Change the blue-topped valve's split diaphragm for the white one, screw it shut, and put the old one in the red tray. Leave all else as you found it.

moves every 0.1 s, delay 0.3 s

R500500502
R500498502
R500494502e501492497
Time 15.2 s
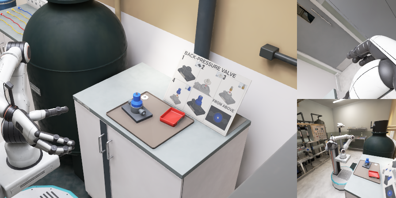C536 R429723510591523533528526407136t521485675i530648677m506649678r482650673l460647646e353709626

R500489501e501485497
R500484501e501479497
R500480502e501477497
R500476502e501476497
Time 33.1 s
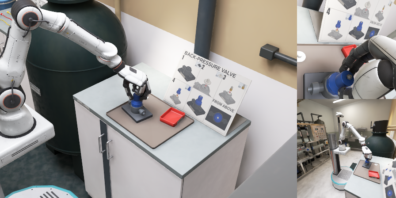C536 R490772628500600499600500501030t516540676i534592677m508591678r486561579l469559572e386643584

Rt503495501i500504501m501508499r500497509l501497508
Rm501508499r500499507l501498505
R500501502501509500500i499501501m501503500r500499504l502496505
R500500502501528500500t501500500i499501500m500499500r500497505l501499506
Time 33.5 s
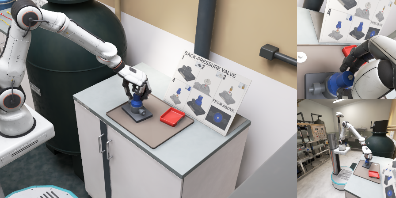C536 R489772629501600499600500501039t518536676i534597677m508596678r486560580l469559573e386643584

R500500502501543500500r500497505
R501501503500548500500t501500500
R501502502500549500500r500500503l500500502
R500502502499549501500r500501502
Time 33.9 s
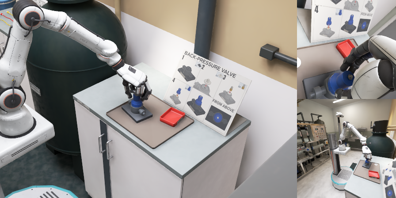C536 R489772629500600501597500474044t520534677i534599678m509600678r486557589l470555582e387644586

R500502502500549501500r500501502
R500502502500552501500
R501502501500553501500
R501503501500553501500
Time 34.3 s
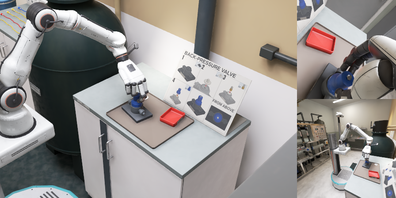C536 R490772629501600501554500416044t521534677i533599678m509599678r486556593l470555585e396652598

R500503501501553501500
R500503501501555501500
R501502500502556501500
R501503500502555501500t500504500i500495500m500495500
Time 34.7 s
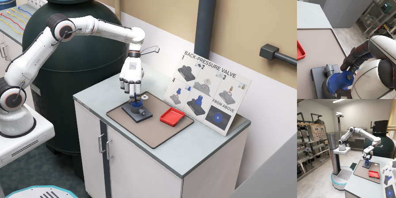C536 R490772629502600499478500402044t521534677i533599678m509599678r486557594l470555585e411667607

R501502500502553501500t501509498i500495499m500496499r500500499l501500499
R500502500502551500500t500504500i500496500m500497500r500500501l501500500
R500501499502548500500t501510498i500494499m500496499r500500499l500500499
R500500500502543500500t501519495i499489497m500490497r500500496l500500496
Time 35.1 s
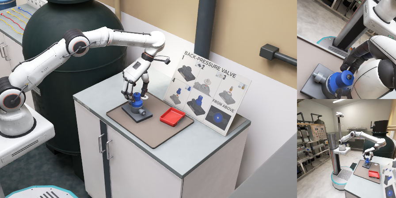C536 R490772629501600499414500450040t521536677i533597678m509597678r486557594l470555585e426683605

R500500500502528500500t502522494i499489497m500489496l501500496
R500500501502511500500t502516496i499491498m500491497r500500496l502501496
Rt502510498i499495499m500494499r500500496l501501496
Rt502511497m499493498r500500496
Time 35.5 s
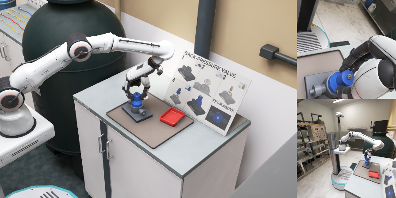C536 R491772628500600498401500515029t521543675i534592677m509594677r486557591l470555582e430684595

Rt503523493i498488497m499488496r500501496l500501497
R500500501500498500500t505535487i497482494m499482492r500501496l500501497
R500500502500484500500t505535487r500501496l500501497
R500500502499466500500t505536486i497480493m499481492l500501497
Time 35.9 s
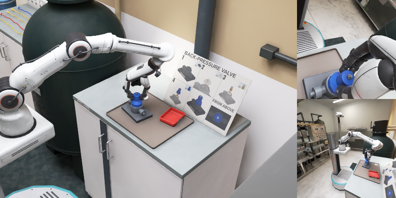C536 R491772628500600500402500519029t521543676i534592678m509594678r486557586l470556578e430682593

R500500503499456500500i497481494r499501497
R500500503498451500500r499502498l500501498
R500500502498448499500l500501499
R499499502498446499500
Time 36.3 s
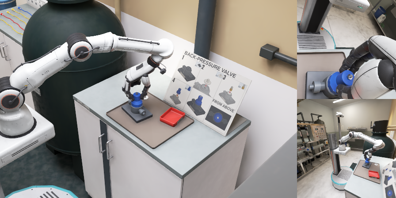C536 R491772629500600501401500485027t522544675i534591678m508593677r487558582l470558574e430685597

R499499502497444500500i497480494r500502499
R500499502497445500500
R500499501498445499500
R499499501498446499500
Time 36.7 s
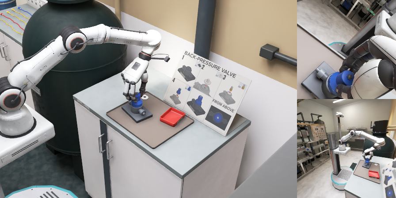C536 R490772629500600501441501419027t523543676i533591678m507592677r486559580l469559573e423680605

R500499501498448499500t503536486m501482493
R500499500498448500500
R500499500499450499500
R500500500499452499500
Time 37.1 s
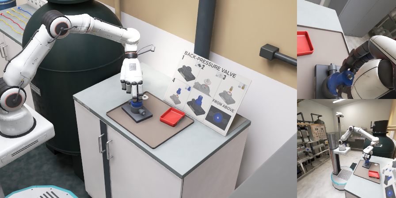C536 R490772629500600500520500402027t522543676i533591678m507592677r486561580l469559573e407663605

R500500500499451499500
R500500500499452499500
R500500499499452499500
R501500499500461499500t501521494i499489497m500490496
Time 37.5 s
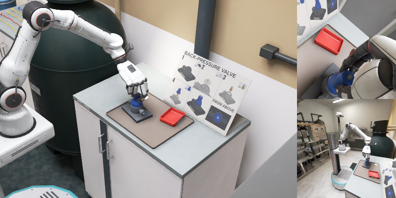C536 R490772629499600500581500442027t522543676i533591678m509592677r486561580l469559573e394649595

R501500500500482499500t500502500i500499500m500499500
Rt500499500i500501500m500501500
Rt500499500i499501500m500501500
Rt500499499i499502499m500502499
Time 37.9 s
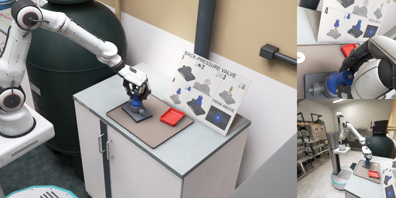C536 R489772629500600499600500500027t523543676i534591678m509592678r486561580l469559573e386643584

Rt499498500i499502500m500503500
Rt499494500i500506500m500506500r500498503l501498503
R500501501t498494500m500504500r500499505l500499505
R500501501500509500500t499495500m500503500r500498505l500498504
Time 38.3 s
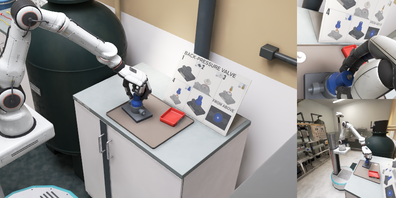C536 R490772629500600499600500501033t523539676i533593678m509594677r486561580l469559573e386643583

R501501502501528500500t499498500r500498509l501498508
R501500503501543500500t500500501
R501500503500548500500r500499506l501499506
R500501503500548500500r500500503
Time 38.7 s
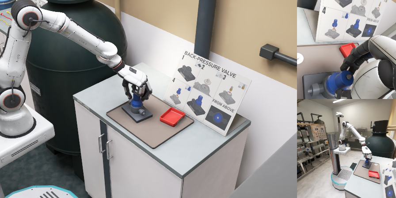C536 R490772628500600500599500490044t521533676i533599678m509599678r486559585l469557577e386643584

R500502503500549500500r500500502
R500502503499550501500
R500502503500552501500
R500502502500553501500
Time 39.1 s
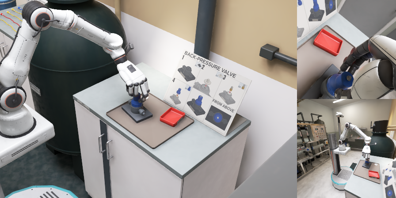C536 R490772629501600501569500427044t521534677i533599678m509599678r486557593l470555584e393649594

R500502501500552501500
R500502502501554501500
R501503502502556501500
R501503501502556501500
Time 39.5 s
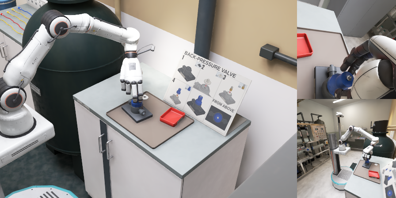C536 R490771629502600500498500400044t521534677i533599678m509599678r486557593l470555584e407663605

R500503501502556501500t500505500i500496500m500496500
R500502501502553501500t501510498i500495499m500496499r500500499l500500499
R500501500502551501500t500504500i500496500m500497500r500500501l500500501
R500501500502548500500t500510498i500495499m500496499r500500499l500500499
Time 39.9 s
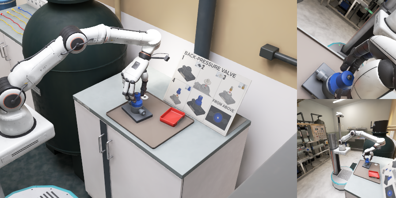C536 R491772629501600499425500434044t521534677i533599678m509599678r486557593l470555584e423680606

R499501501502543500500t501519495i499490498m500491497r500500496l501501496
R500500501502529500500t500498500i500501500m500499500r500500501l501500500
Rt502508498i499496499m500496499r499500500l501500500
Rt504523493i498489497m499489496r499501498l500500499
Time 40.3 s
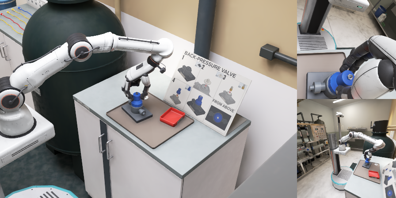C536 R491772628501600498400501503031t521542676i534593678m509595677r486557593l469555584e430685597

R500500502t505538486i498481494m499482493r500500496l501500496
Rr500500496l501501496
R499500502500492500500i497481494m500482493r500501496l501501496
R499500502500474500500i497481494r500501496l501501497
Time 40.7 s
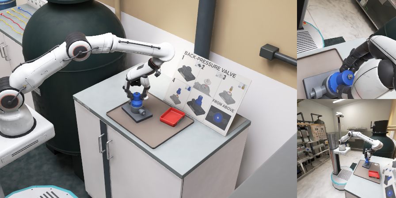C536 R491772628500600499402500520028t521543675i533592677m509594677r486557590l470556582e430682593

R500499503499461500500t504536486r500501496l500501497
R500500503498454500500r500501496l500501497
R499500503498449500500
R499499502498447500500r499501497l500501497
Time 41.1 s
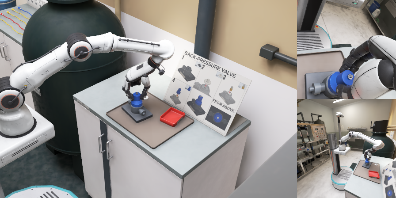C536 R491772628500600501400500494027t522544676i534592677m509593677r486558586l470557577e430684596

R499499502498445499500
R499499502498444499500r499502498l500501498
R499499501497444499500
R500499501497446499500
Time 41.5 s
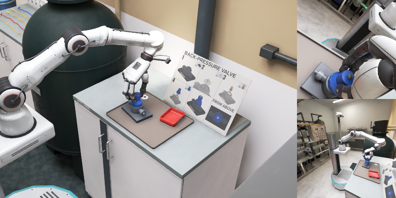C536 R491772629500600501432501427027t522544676i534591677m509593677r486559582l469558574e425682605

R500499501498446499500r500502499
R500499500498448500500
R500499500498449499500
R500499500499449499500
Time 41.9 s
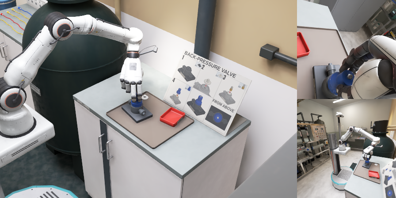C536 R490772629500600501508501400027t522544676i534591677m509593677r485560580l469559573e409665606

R500499500499451499500
R501499500499451499500
R501500499499451499500
R501500499499455499500t503530490i497486496m499487495
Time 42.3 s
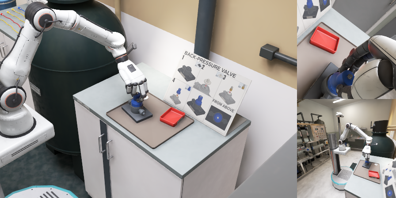C536 R490772629499600500575501434027t522543676i534591677m509593677r486561580l469559572e395651596

R501500500500471498500t500512497i499495499m500495498
R501500500t499500500i500501500m500501500
Rt499499500m500502500
Rt499499500i500501500m500502500
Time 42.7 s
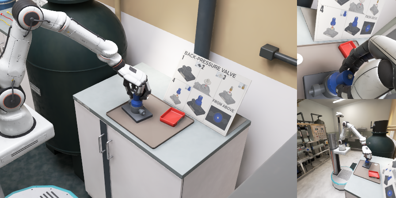C536 R489772629499600499600501496027t523543676i534591678m509592677r486561580l469559572e387644585

Rt499499500i500502500m500502500
Rt499495500i500505500m500505500r500499501l500499501
Rt498494500i500505500m500503500r500497504l501498505
Rt498494500r500498504l500498504
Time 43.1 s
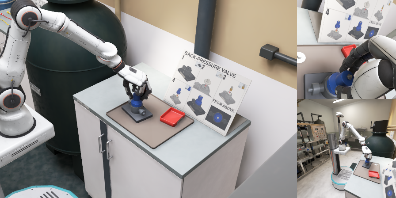C536 R490772629500600500600500500032t523540676i534593678m509594677r486561580l469559572e386643583

R500501502500502500500t499497500i500502500m500501500r500498509l501498508
R500500502500518500500t500499500r500500506l500499505
R500500502500537500500r500500505l501500504
R500500503500546500500r500500503l501500502
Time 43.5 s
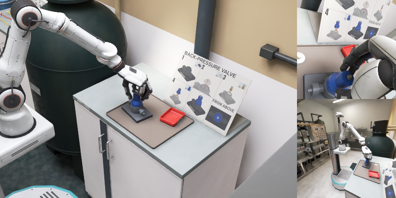C536 R490772628501600500600499499043t521534676i534598678m509598677r486559584l469557576e386643583

R501501503500549500500r500500503l501500502
R501501503500549500500l500500502
R500501503500550501500r500499502l500500502
R499501503500551501500l501499502
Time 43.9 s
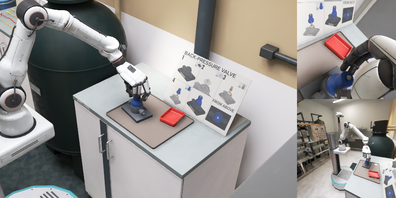C536 R490771628501600500585500448044t521533676i534599678m509599677r486558591l469556582e389646590

R500502503500552501500
R500502502501552501500r500499501
R500502501501553501500
R500502501501554501500
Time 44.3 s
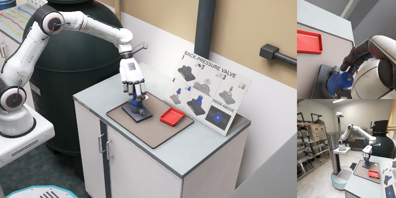C536 R490771629502600500526500403044t521533676i534599678m509599677r486558593l470556584e401657602

R500502502501556501500
R500502502502555501500t500502500i500498500m500498500
R500502501502553501500t500505500i500496500m500496500
R500501500502552501500
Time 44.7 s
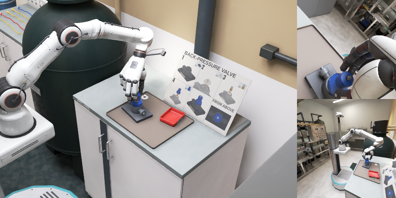C536 R490771629502600499448500415044t521533676i534599678m509599677r486557594l470555585e417674607

R500501500502549500500t500507499i499498500r500500499l500500499
R500500500502546500500t500499500m500500501r500501500l500501500
R499500501502538500500t500505499i499498500m500498500r500500499l500500499
R499500501502521500500t501513497i499493499m500493498r500500496l501501497
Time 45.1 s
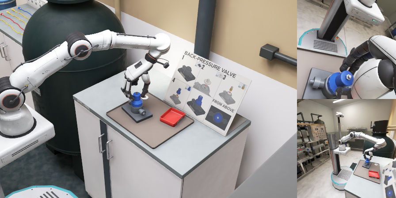C536 R491771629501600499403500477036t521538676i534595678m509595677r486557594l470555585e428686601

R500500502502507500500t502519496i499491498m500491497r500500496
R500500502t502514496i500493498m500494497r500500496l501501496
Rt502521494i499489497m500490496r500500496l501501496
Rt503533488i498483495m499483494r500500496
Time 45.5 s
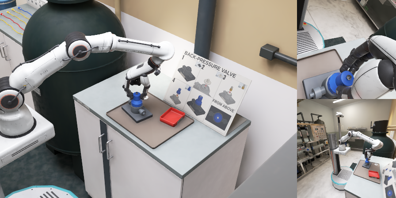C536 R491771628500600499402500521031t521541676i533593678m509594677r486557591l470556583e430682593

R499500502500493500500t504536486i497482494m499482493r500501496l500501497
R500499502500476500500t504537486i497481494m499482493r500501496l500501497
R500499503499462500500r500501496l500501497
R500499503499454500500r499501496l500501497
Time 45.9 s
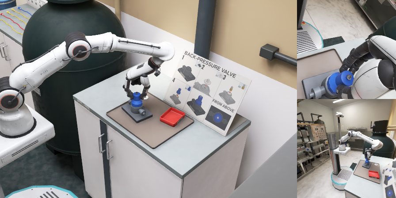C536 R491771628500600500402500519028t522543676i534592677m509592677r486557586l470557578e430681593

R499500503498451500500t502537486l500501497
R499499503498448500500
R499499502498445500500r500502498l500501498
R499499502498444500500
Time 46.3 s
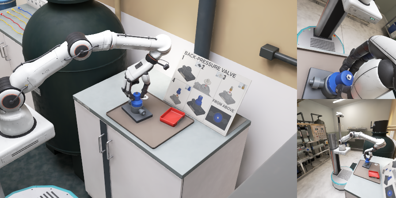C536 R491771629500600501407501463027t523543676i533592677m508592677r486558582l469558574e429685600

R499499502497443499500
R500499502498446499500t500536486r499502499
R500499501498447499500
R500499501498447499500
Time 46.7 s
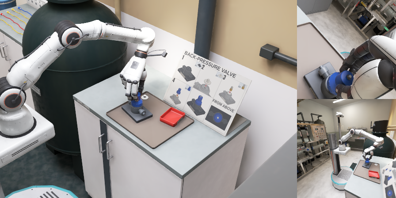C536 R490771629500600501464501407027t523543676i533592677m508592677r486560580l469560572e418675606

R500499501498449499500
R500499501499450499500
R500499500499451499500
R500499500499452499500
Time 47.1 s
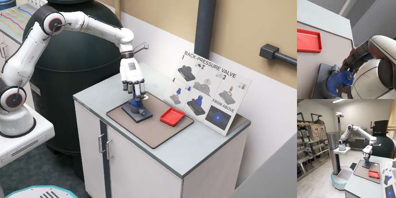C536 R490771629500600500541500409027t522543676i533591677m508592677r485561579l469560572e402658602

R500499500499452499500
R500500500499452499500t501533488i498484495m500484494
R500500500500467499500t500515496i499492498m500493498
R501500500501487499500t500499500i499500500m499500500
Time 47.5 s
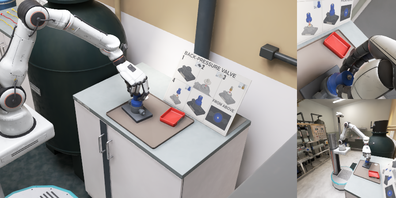C536 R489771629499600500592501461027t522543676i533591677m508592677r485561579l469560572e390646591

R501500501i500501500m500501500
Rt500499500i500502500m500502500
Rt500499500i500502500m500502500
Rt500497500i500504500m500504500
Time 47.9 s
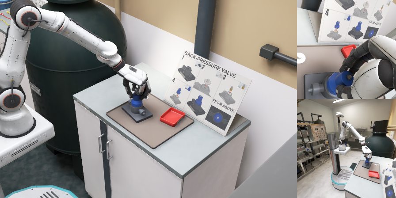C536 R489771629500600500600500500030t522541676i533592678m508593678r485561579l469560572e385643583

Rt499494500i500505500m500504500r500498506l501498505
Rt499494500i500503500m501503500r500498505l500498504
R500501501499501500500t499497500r500497510l501497508
R500501502500514500500t500499500i500501500m501501500r500500506l500500505
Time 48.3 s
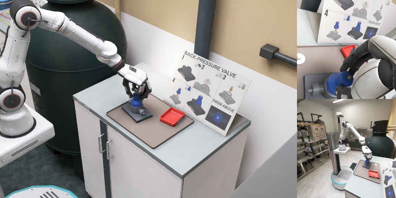C536 R490770629500600500600500499036t522538676i533596678m508596678r485561579l469560572e385643583

R500501502501533500500r500500505l500501504
R501500503500545500500r500500503l501500502
R501500503500548500500r500500503l501500502
R500501503500550500500r500500502
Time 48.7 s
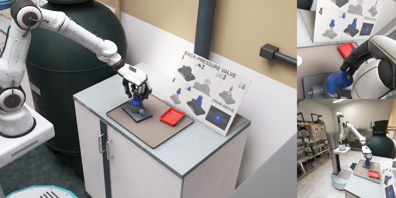C536 R490771628500600501599500483043t521534676i533599678m509598678r486559589l469557580e386643584

R500501503499550501500r500499502l500499502
R500501503500550501500
R500502503500549501500
R500502502500550501500r500499501l501499501
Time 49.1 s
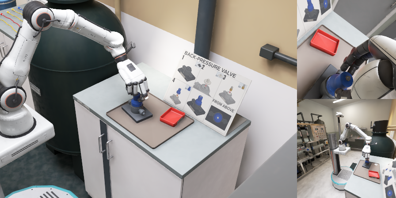C536 R490770628501600501562500422044t521534676i533599678m509599678r486559592l469557582e394649595

R501503502500550501500
R501503501501549501500
R500502501501549501500
R500502501501550501500
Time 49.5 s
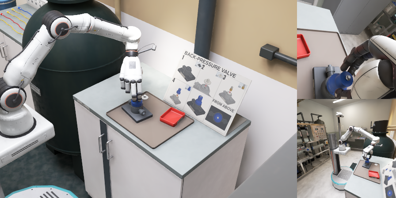C536 R490770629501600500493500400044t521534676i533599678m509599678r486557594l469556584e408663605

R501502502502549500500t500499500m500499500
R501502501502548500500t500504500i500496500m500496500
R500501500502548500500
R500501500502546500500i500496500
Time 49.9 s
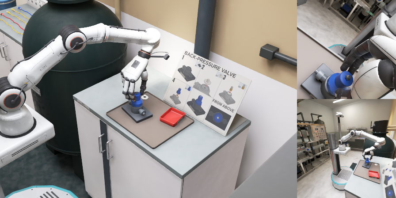C536 R490770629501600499428500431044t521534676i533599678m509599678r486557594l470555584e422680606

R500500500502544500500i500499500m500498500
R500500500502538500500t501512498i500494499m499493498r500501497l501501498
R500500501502522500500t502523494i499489497m499488496r500500496l501501496
R500500502502507500500t502523493i499489497m499488495r500500496
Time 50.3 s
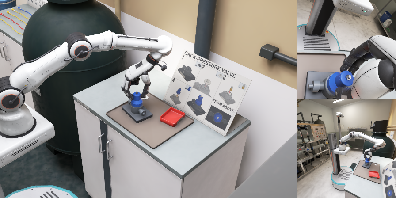C536 R490771629501600498400501494036t522538676i533595678m509595678r486557594l470555584e429685599

Rt501515496i499493498m500490497r500500496l501501496
Rt501516496i499492499m500489497r500500496l501501497
Rt502529491i498486496m500483494r500501496l501501497
R500499502500495500500t503536487i498483495m499480492r500501496l500501497
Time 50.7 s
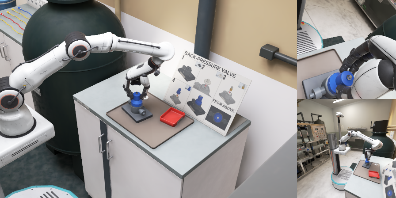C536 R491771628500600499403500522029t522542675i534592677m509593677r486557590l470556581e429681593

R500500502500478500500t503537486i497481494m499479491r500501496l500501497
R500500503500463500500t503537486r500501496l500501497
R500499504499457500500t502537486m499479491r500501496l500501497
R500499504498454500500l500501497
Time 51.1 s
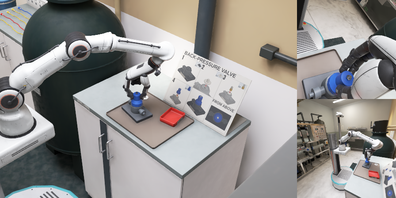C536 R491771628500600500401500515028t523543676i534591677m509592678r486558585l470558577e430681593

R499500504498452500500r499502498
R499499504498450500500
R499499503498451500500
R499499503498450499500t501537486r500502499
